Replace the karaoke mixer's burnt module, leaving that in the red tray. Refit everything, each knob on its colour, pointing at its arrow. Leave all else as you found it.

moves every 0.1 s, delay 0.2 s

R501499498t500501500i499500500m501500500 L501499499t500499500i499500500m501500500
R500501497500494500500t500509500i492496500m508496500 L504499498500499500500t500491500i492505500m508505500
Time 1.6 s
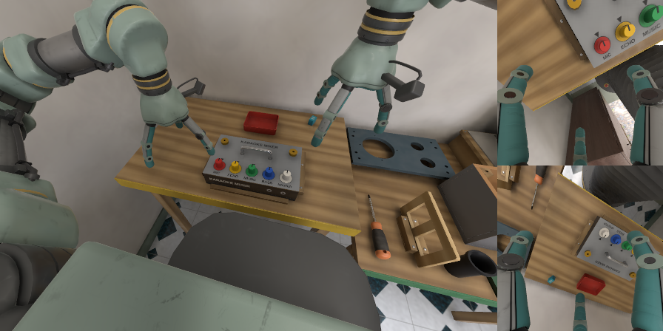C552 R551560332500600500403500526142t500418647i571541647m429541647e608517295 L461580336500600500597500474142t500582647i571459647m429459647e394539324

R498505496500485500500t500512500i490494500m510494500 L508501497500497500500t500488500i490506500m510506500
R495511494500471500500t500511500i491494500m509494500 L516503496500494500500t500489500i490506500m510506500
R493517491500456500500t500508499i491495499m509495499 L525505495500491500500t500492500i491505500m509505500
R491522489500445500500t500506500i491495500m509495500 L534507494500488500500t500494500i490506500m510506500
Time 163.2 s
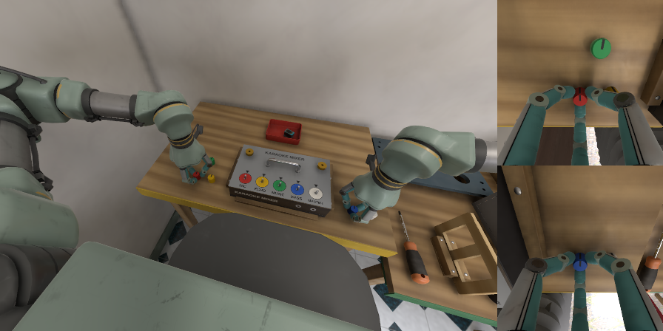C552 R577618309500600500571500430018t500483647i514508647m485509647e634536274 L461618339500600500596500527019t500517647i515491647m485491647e394543325

R499463499t500515492 L500463499
R498451499 L502452498i482511489m518511489
R489446501 L511446496e509468501
R479449504500499500500 L522450493i483511489e521469509
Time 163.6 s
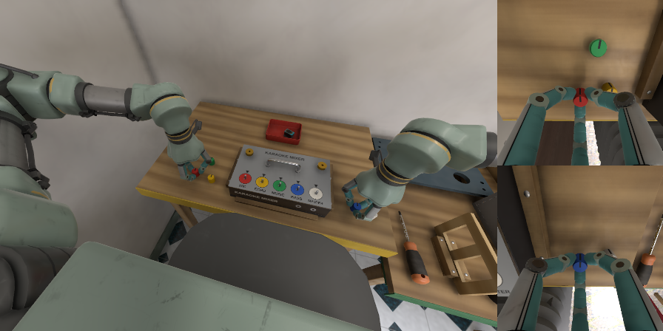C552 R577612309500600500571500430015t500485646i513508646m486508646e634533272 L461612339500600500596500527015t500516646i513492645m487492646e394540324

R464462508 L537463489500501501500
R453476512 L548477487
R445489514500499500500e459487545 L555489485500502500500
R442496514500498500500 L557496485
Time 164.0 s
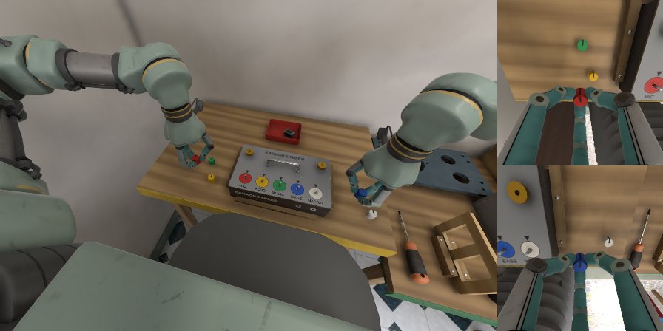C552 R571595311500600500572500431015t500485646i513508646m486508646e630523274 L468595337500600500596500527015t500516646i513492645m487492646e399530326

R442498513 L557498484500502499500
R444499511 L554499484
R454499510500499501500 L546499486500502500500
R465499507 L535499489
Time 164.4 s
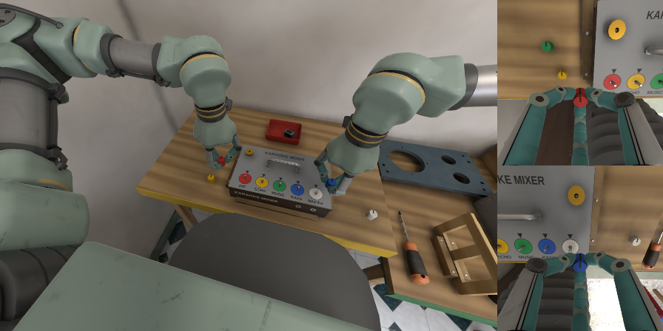C552 R552592315501600500573499432015t500485646i513508646m486508646e615518289 L487593332500600500597500525015t500516646i513492645m487492646e418526335

R480499504 L520499493
hold
hold
hold
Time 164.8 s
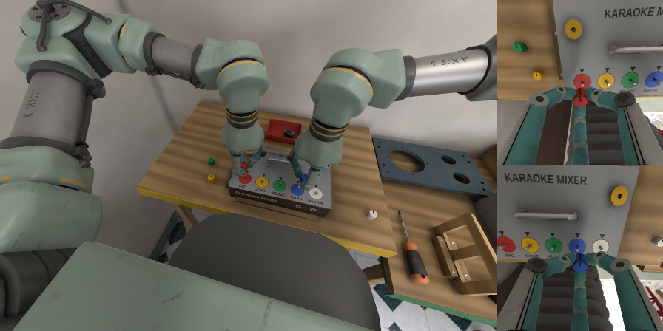C552 R538592319500600499574500433015t500485646i513508646m486508646e603519298 L501593328499600500597501523015t500516646i513492645m487492646e432526340

hold
hold
hold
R501500499
hold
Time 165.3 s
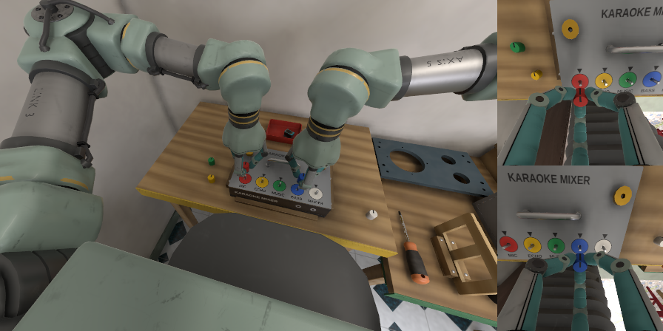C552 R537592319500600500574500433015t500485646i513508646m486508646e603519299 L501593328500600500597500523015t500516646i513492645m487492646e433526340

hold
hold
R500506500497499500500 L500506499497502500500
R500513500494498501500 L500513500495503500500i484512490
R500518500 L500517500495503500500
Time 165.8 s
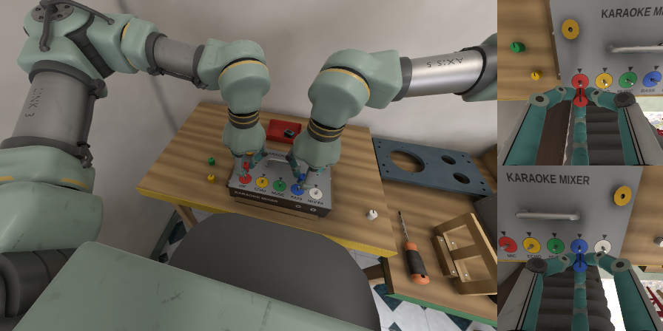C552 R538593319500600500574500433015t500485646i513508646m486508646e603519299 L501593328500600500597500523015t500516646i513492645m487492646e433526340

R500516500 L500515500
R500513499499500500500 L500513499
R500510498 L500511498
R500507498 L500507498
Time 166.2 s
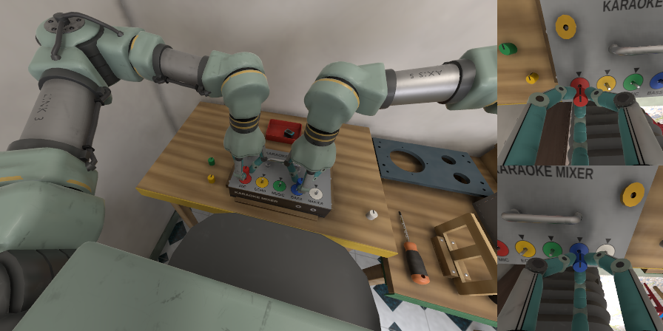C552 R538598319499600494575497434015t500485646i513508646m486508646e603523300 L501598328500600495598501520015t500516646i514493646m487492646e433530341

Lt500485492m517512489
hold
L500499499
hold
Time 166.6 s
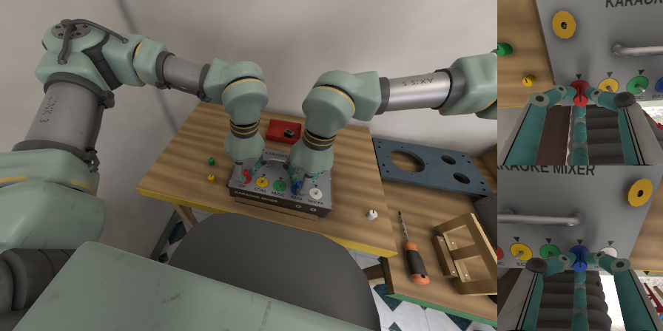C552 R538601319499600493575496434015t500485646i513508646m486508646e603525301 L501601328500600495598501520015t500516646i514493646m487492646e433532342

R500500499t500517491i479486486m522487486 L500500499t500483491i480512487m520513487
R500505499t500519489i477485483m524486483 L500505499t500481489i478513485m522514485
R500511499t500520489m525485483 L500511499t500480489i477514485m523515484
R500516499 L500516499
R500516499 L500516499
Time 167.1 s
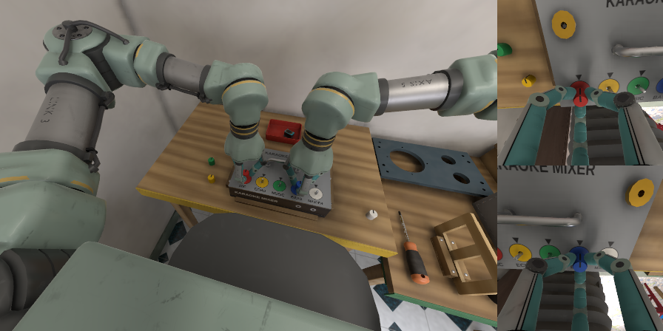C552 R538602319499600494575496434015t500485646i513508646m486508646e603526302 L501602328500600495598501520015t500516645i513492645m487493646e433533342

R500515499 L500515499
Ri476486484m524486483 L500513500t500482490i477514484m524514484
R501509500 L500508500
R501504500 L500504500
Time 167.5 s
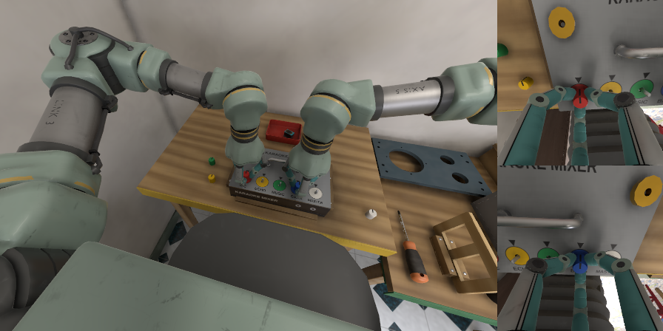C552 R538604320499600495575497434014t500485645i513508645m487508645e603528303 L502605329500600496598500520014t500515645i512492645m487492645e433535343

R501500499 L500499500
R501497499 L500496499
R501497499 L500496499
hold
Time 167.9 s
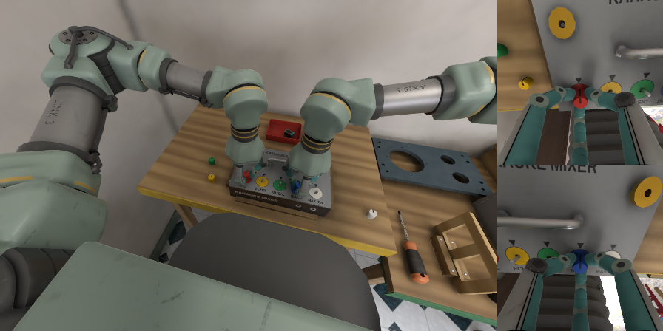C552 R538604320499600494575497434014t500485645i512509645m487509645e603527303 L501604329500600495598501520014t500515645i512492645m487492645e433535343

hold
R500497499t500510495i488492493m513492493 Lt500490496i488508493m513508493
Rt500501500i499500500m501500500 L500496499t500499500i499500500m501500500
Rt500499500i501501500m499501500 Lt500501500i501499500m499499500
Rt500498500i502501500m498501500 Lt500502499i502499499m498499499
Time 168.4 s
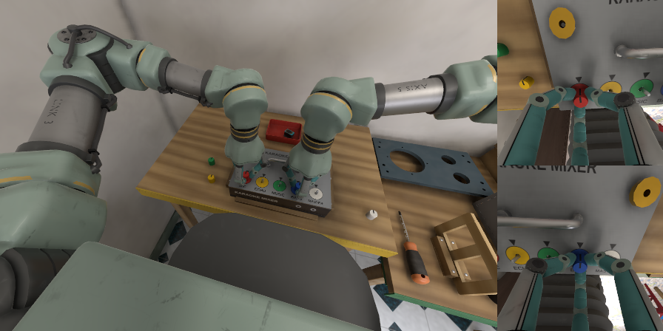C552 R538604319499600493575496434015t500484646i513508646m486509646e603527302 L501604328500600495598501520015t500516646i512492645m487492646e433534342

Rt500497499i502501499m498502499 Lt500503499i502499499m498499499
R501496499t500494500i505503500m495503500 L500497499t500505500i505497500m495497500
R500488499t500494500i506503500m495503500 L500492499t500506501i506497501m494497501
R503478498i505502501m496501501 L499486499t500504501
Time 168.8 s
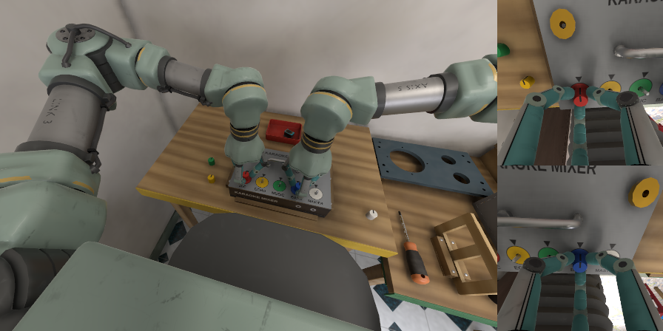C552 R537603319499600493575496434022t500481646i515510646m483510646e603527302 L501603328500600495598501520022t500520645i515490645m484490646e433534342

R516471494501500500500i503501501 L496476500i503499501
R532471490503501500500i502500501m499500501 L490470501501499500500
R548480485504501499500t500499500 L478475504502498500500i501500500
R557490483504502499500 L466485507503497500500i501500500
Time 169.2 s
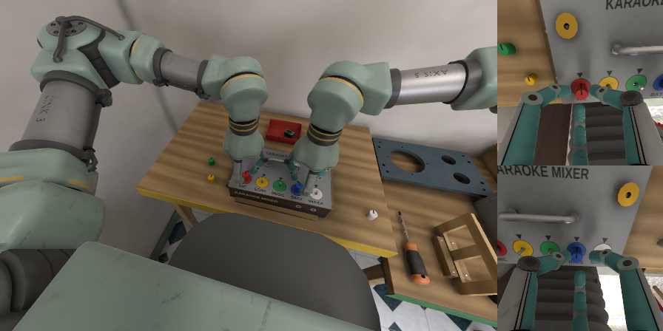C552 R540596318499600494575497434033t500476646i520513646m478512646e604523299 L500598328500600495598501520033t500524646i520487646m479487647e432531341

R562497482503502499500 L457495510503497500500
R563499483503502499500 L454500511503497500500
R563500483 L456507510502497501500
R562502482501501499500 L461513509501496501500
